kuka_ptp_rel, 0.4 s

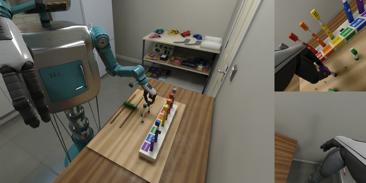R joints 105 12 -53 67 54 -107 42, 564 -100 554, 0 0 -100, 100 0 0, 96, tips 15 -12 123, 21 106 124, 4 106 125. L joints -19 19 24 130 15 -80 22, 317 425 104, -1 -1 -100, -87 -48 1, 6, tips 15 -31 124, 16 -61 126, 7 -45 62. Torso joints 443. Base. Camera 840 -67 732, -64 47 -61, 58 82 3

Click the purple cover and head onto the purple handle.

L: PTP_REL {A1 -0.42, A2 -0.47, A3 -0.32, A4 -1.22, A5 -0.44, A6 1.77, A7 -0.26}
L: GRIP(0.0)
